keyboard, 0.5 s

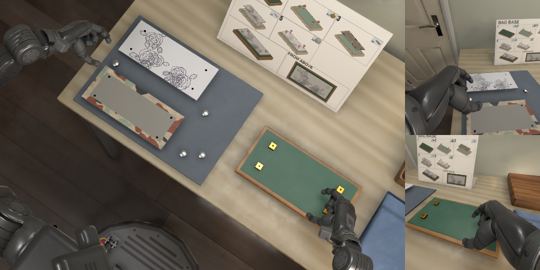R 327 1426 197, -46 81 37, 58 -4 82, 40, tips 14 8 124, 15 82 125, 7 44 73, -10 41 66, -22 39 59. L -245 1305 578, 53 82 -21, -36 0 -93, 36, tips 15 -12 124, 15 -82 126, 7 -44 74, -10 -40 66, -21 -39 60. Base. Camera 1498, 1 97 26, 100 -1 0

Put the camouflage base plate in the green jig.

R> a100 r11 w51 k1 x4 thumb 0 1 0 L> a20 f40 s2 e4
